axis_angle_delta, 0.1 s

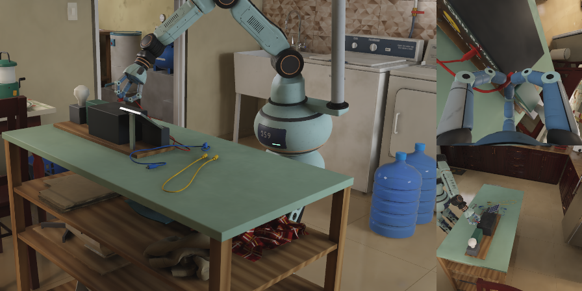R 549 -355 138, 62 -2 -78, 37 -88 31, 11, tips 0 -14 132, 11 6 132, -12 7 132. Base. Camera 1798 1297 565, -71 -65 -28, -68 73 3

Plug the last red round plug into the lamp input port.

position: 0.4 -0.1 -0.8; rotation: -0.03 1.00 0.00 1.0; gripper: 0.0; thumb: 0.0 0.3 -0.2; index: 0.0 0.0 0.0; middle: 0.4 -0.4 -0.3
base: 0.0 0.0 0.0
